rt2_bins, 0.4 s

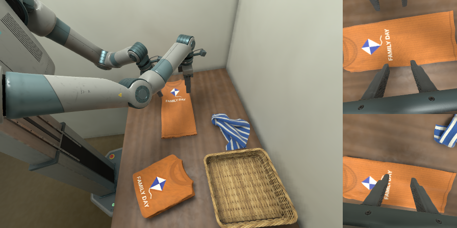R 653 114 153, 0 0 -100, -20 -98 0, 55. L 496 146 154, 22 -5 -97, -20 -98 0, 55. Base. Camera 457 -519 764, 7 61 -79, 96 -27 -12

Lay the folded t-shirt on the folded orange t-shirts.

0 128 128 109 128 128 128 145 128 128 109 128 128 128 146 128 128 128
